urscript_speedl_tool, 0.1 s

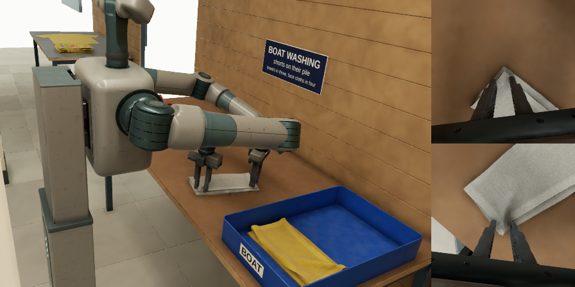R 4 780 1351, -5 99 9, 90 8 -44, 31. L 224 781 1423, -5 99 10, -44 6 -90, 28. Base. Camera 1611, 3 40 92, 100 -8 0

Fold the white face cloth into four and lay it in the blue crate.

speedl(in_tool([-0.007, 0.002, -0.122, -0.07, -0.06, 0.20]), a=5) # right
rq_move(194) # right
speedl(in_tool([-0.005, -0.006, -0.125, -0.04, 0.04, 0.09]), a=5) # left
rq_move(191) # left
set_base([0.000, 0.000, 0.00])
